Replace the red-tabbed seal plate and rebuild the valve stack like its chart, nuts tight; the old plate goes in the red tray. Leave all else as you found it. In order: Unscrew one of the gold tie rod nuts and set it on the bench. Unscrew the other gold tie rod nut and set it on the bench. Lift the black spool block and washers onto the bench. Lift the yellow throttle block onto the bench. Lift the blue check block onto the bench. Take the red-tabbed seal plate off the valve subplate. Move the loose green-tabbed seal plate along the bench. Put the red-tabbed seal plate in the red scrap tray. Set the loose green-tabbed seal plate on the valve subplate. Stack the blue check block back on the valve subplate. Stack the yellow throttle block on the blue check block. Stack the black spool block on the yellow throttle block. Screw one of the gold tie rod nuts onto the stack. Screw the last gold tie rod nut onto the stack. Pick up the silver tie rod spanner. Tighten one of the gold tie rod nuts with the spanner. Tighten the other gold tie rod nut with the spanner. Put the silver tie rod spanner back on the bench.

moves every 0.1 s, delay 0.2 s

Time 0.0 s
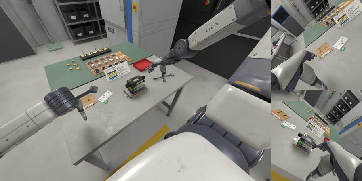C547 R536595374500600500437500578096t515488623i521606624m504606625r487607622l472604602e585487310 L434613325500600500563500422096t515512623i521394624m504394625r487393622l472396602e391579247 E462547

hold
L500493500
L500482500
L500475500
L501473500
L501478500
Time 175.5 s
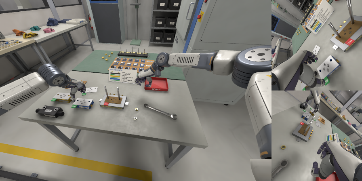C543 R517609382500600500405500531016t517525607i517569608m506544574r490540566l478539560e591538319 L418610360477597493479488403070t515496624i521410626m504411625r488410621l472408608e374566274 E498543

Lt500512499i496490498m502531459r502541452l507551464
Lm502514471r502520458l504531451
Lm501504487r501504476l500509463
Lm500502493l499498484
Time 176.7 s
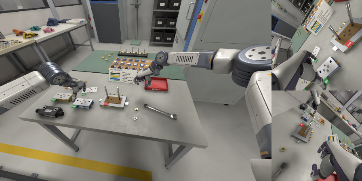C543 R513605381500600500405500531034t515513612i515581614m506544574r490540566l478539560e590535318 L422606360477597493479488403051t515500624i515410624m506456574r490460566l479461560e376565277 E498543

R469474487498509501500i500501501e483472497 L532473499501511501500t500502497i501509488
R472481489497517502500t501499501e482470495 L529481498502519501500t500497494
R476489490495524503500e481469493 L526489498503527501500t500492487i500501499
R479496491494530504500t501500500e476466491 L522496498503533501500t501489483
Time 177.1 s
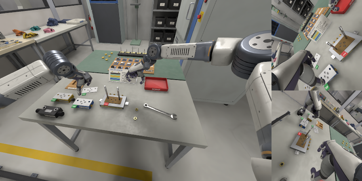C543 R500594375499600498408500540040t514509616i515584616m506544574r490540566l478539560e583524317 L435594360475597497469489406040t515496624i516424608m506456574r490460566l479461560e380562284 E498543

R480500491494534505500 L519501498504536501500t501490486
R482502492495534505500 L516502498504535500500t500494502i501507499m500500499r500500499l500499499
R485502493496531505500 L514502498504532499500t500502502i500501500m499500500r500499500l500499500
R487501495497528505500e448468477 L512502499503529499500t500499498i500499500m500500501
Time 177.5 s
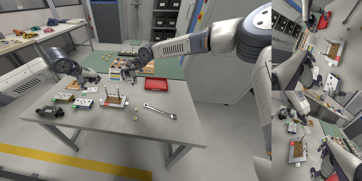C543 R491593371491599492434500575040t515509616i515585617m506544574r490540566l478539560e569508311 L444592360476596514428493431027t516483608i516425607m506456574r490460566l479461560e379563283 E498543

R489501495498525505500e461480482 L512502499503526499500m500500501l500500501
R490501495498523505500e473489488 L511502499503524499500
R490502495498522505500e479494492 L510502499502523499500r500501500
R489501495499522505500e477495491 L510501500502524498500
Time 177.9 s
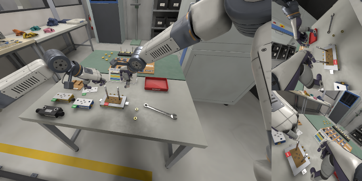C543 R486593369482598493464500593040t515509616i515585617m506544574r490540566l478539560e555499305 L450593360485595526408496461026t516482608i516425607m506456575r490459566l479460560e380565283 E498543

R488502494500524505500e476496491 L511502500502525498500
R488502494500523505500e482500495 L510502499502524498500
R491501496500518505500e493503501 L508501500502519499500
R495501498500511503500e500504504 L505501500501512499500
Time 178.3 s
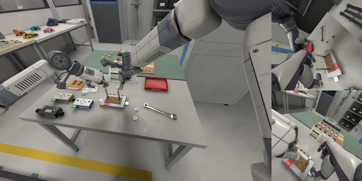C543 R481594367473596500500500600040t515509616i515585617m506544574r490540566l478539560e543496301 L455594360499595533400499499025t516481607i516425607m506456575r490460566l478461560e383568287 E498543

R498500499500505501500e502503503
L501500500500501500500
hold
hold
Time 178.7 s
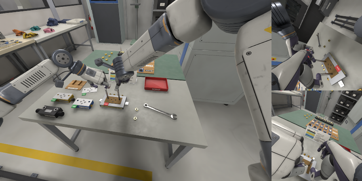C543 R478594366470595504514500599040t515509616i515585617m506544574r490540566l478539560e543498302 L457594360505594534401500514025t516481607i516425607m506456575r490460566l478461560e384569288 E498543

R500513500e505510510 L499513500
R500526500e509521521 L499526500e497507495
R500536500e511530526 L499536501e498510494
R500539501e512535527 L500539501
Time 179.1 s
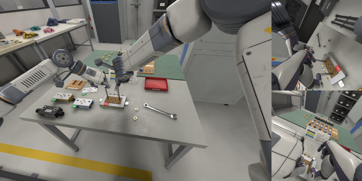C543 R478597366470595504514500599040t515509616i515585617m506544574r490540566l478539560e545502306 L457597360505594534401500514025t516481607i516425607m506456575r490460566l478461560e384570288 E498543

R500541500500500501500e513541527 L500541500
R499539500e513543525 L500539500
R500531500e512537519 L500532500
R500523500e510530514 L500524500
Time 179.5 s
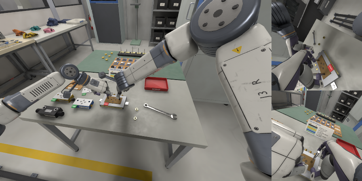C543 R478614366469595504514500599040t515509616i515585617m506544574r490540566l478539560e550518317 L457613360505594534401500514025t516481607i516425607m506456575r490460566l478461560e384576285 E498543

R500517499e507522509 L500517500
R500513500t500501500i500499500e505517506 L500513500
R500510500t500501499i500499499e505515505 L500511500
R500508500t500501500i500499500e505515505 L500510500
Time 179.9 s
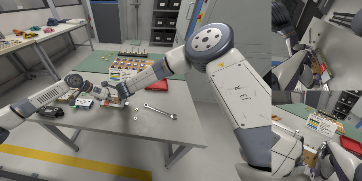C543 R478623366469595504514500599040t515509616i515585617m506544574r490540566l478539560e553529321 L457623360505594534401500514025t516481607i516425607m506456575r490460566l478461560e384579284 E498543

R500506500t500504500i500496500m500500499r500500499l501500499e505512504 L500510500t500497499i500503499m500500499r500500499l501500499
R500505500t500502496i500498496m500500501r500499500l501500500e505511503 L500509500t500496500i500504501r500499500l501500500
R500504500t500505499i500495499m500500499r500500499l500500499e505511503 L499508500t500493499i501507499r500499499l500500499
R500504500t501512498i501488497m500500497r500500497l500501498e505509502 L500506500t500498500i500502501r500500501l500501500
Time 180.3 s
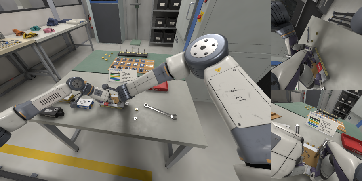C543 R478626366469595504514500599036t515511615i515582616m506544574r490540566l479539559e556534323 L457628360505594534401500514024t516480606i517426607m506456574r490460566l479461559e385581284 E498543

Rt501518496i502482495l501500497e503505501 L499504500t500495498i501506498m500500499r500500499l500500499
Rt500512497i501489496m500500497r500500497l501501497 Lt501488496i502512496m500500497r500500497l501500497
Rt500509498i501493497m500500497r500500497 Lt500502501i499498502m500500501r500500501l500500501
Rt500511498i501490497m500500497l500500498 Li499498503r500500501l500500501
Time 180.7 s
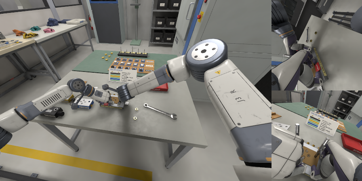C543 R478627366469595504514500599030t516516613i515577614m506544571r490540563l479539557e557536324 L457629360505594534401500514015t516475605i517432606m506456573r490460566l479461559e385581284 E498543

Rt501513498i502488497m500500497r500500497l500500498e502504501 L500503500t501500500i500502500m500500501r500500501l500500501
R500503500t500514496i502487495m500500497l500500498e504508502 Lt501496499i501504499m500500497r500500497l500499498
Rt500515496i502486495m500500497r500501498l500501498e506509502 L500504501t501494499i501505499
Rt500516496i502485495m500501498 Lt501494499i501506499m500500497l500500498
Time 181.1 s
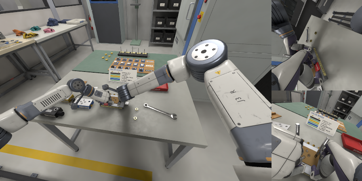C543 R478627366469595504514500599030t516515613i516577613m506544568r490540560l479540554e558537324 L457629360505594534401500514015t516475606i518434606m506457574r490460565l479461559e385581284 E498543

Rt500517496i502484495r500501499l500501499e503506501 Lt501493499i501507499m500500498r500499498l501500498
L499503500t501492498i501508498
R500500500t501518495i503483494m500500499r500501499l500501499 L499499500i501509498m500500499
R500496500e504504501 L499494501t501491497i501510497m500500499r500500499
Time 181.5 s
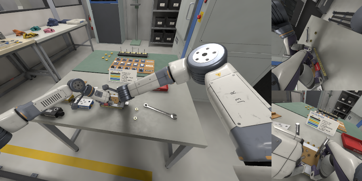C543 R478627366469595504514500599031t516516612i515577613m506545565r490541558l478541553e560539325 L457629360505594534401500514013t517473606i518434606m506457570r490459562l479460556e385581284 E498543

R500492501t501520494i503481493r499501499e507504501 L499490501t502490496i502511496l500500499
R501489500e508501500 L500487501t501488495i502512495m500500499
R500492500m500501499r500501498l500500499e504500500 L500491501
Lt501487494i502513494m500499498r500499498l500499499
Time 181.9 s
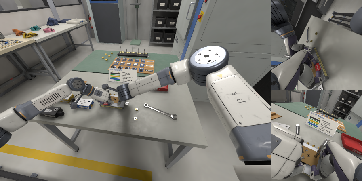C543 R478625366469595504514500599030t517516612i516577613m506544564r490542557l478542552e562541325 L457626360505594534401500514012t517473607i518435608m506457569r490459561l479460555e385580284 E498543

Lt501486494
Li502514493l500499499
R500499500 L500498501t501485493i503515493m500500499r499499499l500500499
R500493500e505502500 L500492501t501484493i503515492m500500498r499499498l500500499
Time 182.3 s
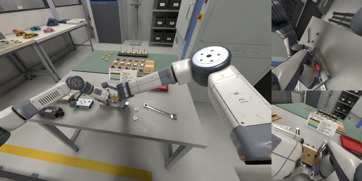C543 R478624366469595504514500599031t516516612i516578613m506545563r490543556l478542551e562541325 L457625360505594534401500514013t517473607i517435608m506456567r490458559l478459554e385580284 E498543

R500486500e510503500 L500485501i503516492l500500498
R501482500e507500500 L500482500t501483492m500500498
R501482500e504494499 L500481500i503517491r500499499l500499499
R500482500e503490498 L499481501m500500498r500499499l500499499
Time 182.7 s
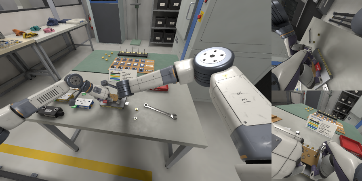C543 R478620366469595504514500599031t516516612i516577613m506545563r490543556l478542551e564541325 L457621360505594534401500514013t517473607i518435608m506456565r490458558l478459552e384579284 E498543

R500482501e502490498 L499482501i503516491
R501482501e502490498 L500482500m500499499r500500499
R501482501e503487497 L500481500t500484492
R501482500e503488497 L500481500i502515492r500500499
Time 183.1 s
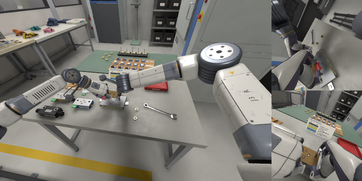C543 R478611366469595504514500599031t517515612i516577613m506545563r490543556l478542551e566537324 L457612360505594534401500514012t518473607i519435608m506455563r490457557l478458551e384575285 E498543

R500482500 L500482500
R500482500 L500482500
R500483501 L500484500
R501489500 L500489500t501485493
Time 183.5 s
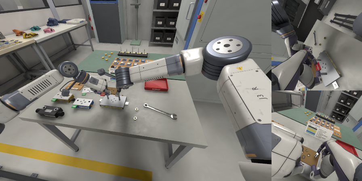C543 R478603366469595504514500599031t517515612i516577613m506545563r490543556l478542551e567532323 L457604360505594534401500514013t518473607i519435608m506455563r490457556l478458551e384572286 E498543

hold
hold
hold
R500497501 L500497500
R500493500 L500494499t500486493
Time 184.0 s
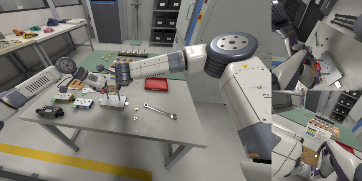C543 R478601366469595504514500599031t517515612i516577613m506545563r490543556l478542551e568531322 L457602360505594534401500514013t518473607i519435608m506455563r490457556l478458551e384571287 E498543

R500490499 L500491498
R500490498 L499490497
R499491496 L499491495
R499493493 L499493492500499500500
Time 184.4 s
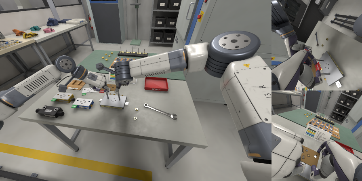C543 R478598365469595504514500599031t516515612i516577613m506545563r490543556l478542551e568529322 L457599360505594534401500514013t518473607i519435608m506455563r490457556l478458551e384570287 E498543

R499496489e499493498 L498496488
R498498486e499493498 L498498485
R498500484 L497500484
R498501484 L497501484
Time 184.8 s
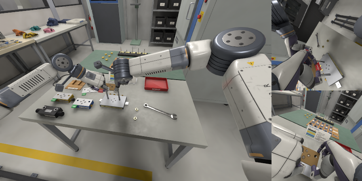C543 R477595362469595504514500599031t516515612i516577613m506545563r490543556l478542551e568527321 L456597356504594534401500513013t518473607i519435608m506455563r490457556l478458551e381569284 E498543

R498501484 L497501484
R498500484 L497501484
R498500484 L498501484
R498501484 L498501484
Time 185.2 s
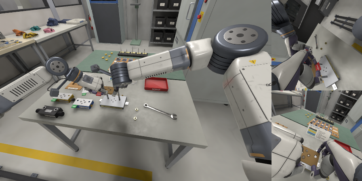C543 R477596355469595504514500599031t517515612i516577613m506545563r490543556l478542551e568526321 L455597349504594534401500513013t517473607i519435608m506455563r490457556l478458551e378569279 E498543

R498503485t499520495m500500499e496496499 L498503484
R498505485 L497505485
R498508485 L497508485
R498510486 L497510486
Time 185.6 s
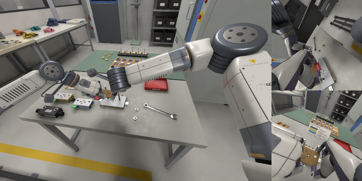C543 R476596349469595504514500599031t516515612i516577613m506545563r490543556l478542551e567526321 L455597343504594534401500513013t517473607i519435608m506455563r490457556l478458551e375569275 E498543

R498512486 L498512486
R499512487 L498512486
R498512486 L498512486
R498512487 L498512486
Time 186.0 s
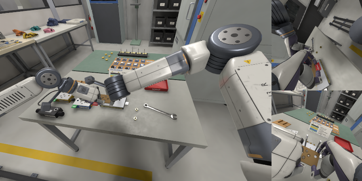C543 R475601342469595504514500599031t516515612i516577613m506545562r490543556l478542551e564527321 L454602336504594534401500513013t518473607i519435608m506455563r490457556l478458551e372569268 E498543

R498513487e492503501 L498513487
R499514487 L498514488
R499515489 L498515490
R499517492 L498517492
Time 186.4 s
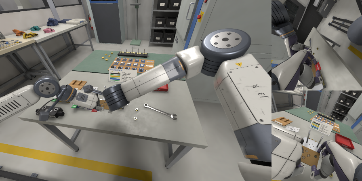C543 R474606337469595504514500599031t516515612i516577613m506545562r490543556l478542551e561529322 L453607331504594534401500513013t518473607i519435608m506455563r490457556l478458551e370569263 E498543

R499521495 L499521495e498501494
R500523498e498521505 L499523498e499502497
R500524499e501529506 L500524499
R501525500e501528505 L500525500
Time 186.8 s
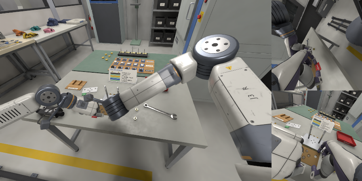C543 R474614334469595504514500599031t516515612i516577613m506545562r490543556l478542551e558536324 L453615328504594534401500513013t518473607i519435608m506455563r490457556l478458551e369570260 E498543

R500524500e501528504 L500524500
R500523500e502529503 L500523500
R500519500e503523502 L500519500
R501515500e502515501 L500515500
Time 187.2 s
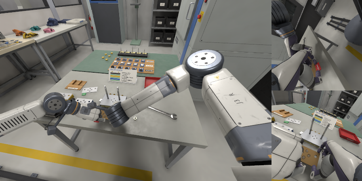C543 R473623333469595504514500599031t516515612i516577613m506545562r490543556l478542551e558545325 L453625327505594534401500513013t518473607i519435608m506455563r490457556l478458551e370572260 E498543

R500509500e501513501 L500509500
R500505500e502511500 L500506500
R500503500
hold
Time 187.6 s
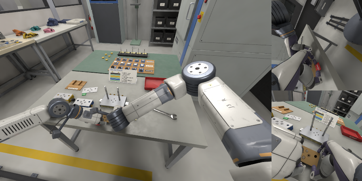C543 R474630333469595504514500599031t516515612i516577613m506545562r490543556l478542551e559554326 L453631328505594534401500513013t518473607i519435608m506455563r490457556l478458551e370574260 E498543

hold
hold
hold
R500501500 L500502500
R500503500 L500503500
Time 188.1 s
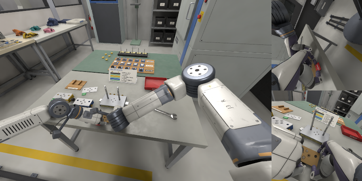C543 R474630333469595504514500599031t516515612i516577613m506545562r490543556l478542551e559555326 L453632328504594534401500513013t518473607i519435608m506455563r490457556l478458551e370574260 E498543

R500504499 L500504500
R500503500t501515496i502486495 L500503500t500489496i501511494
Rt500505499i500495499 Lt500496498i500504498
Rt500500499i500500499 Lt500501500i500499500
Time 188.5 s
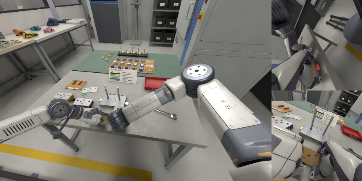C543 R474632333469595504514500599031t516515612i516577613m506545562r490543556l478542551e559555326 L453633328505594534401500513013t518473607i519435608m506455563r490457556l478458551e370575260 E498543

Lt500504500i500497500
Lt500505500i500496500
Rt500501500i500499500 Lt500503500i500496500m500500501r500500501
Li499497500m500501505r500500503l500500503
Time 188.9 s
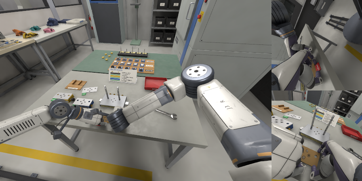C543 R473632333469595504514500599032t516515611i516578612m506545562r490543556l478542551e559556326 L453633328504594534401500513017t517476607i518432608m506455563r490457556l478458551e370575260 E498543

Li499499500m500500506r500501504l501502505
Rt500499504i500502506 Lt499504500i498496500m500500506r500504505l501503504
Rt500497506i500503507 Lt499504499m500500505r500502505l501502504
Ri500503507 Lm500501505r500501505l500500503
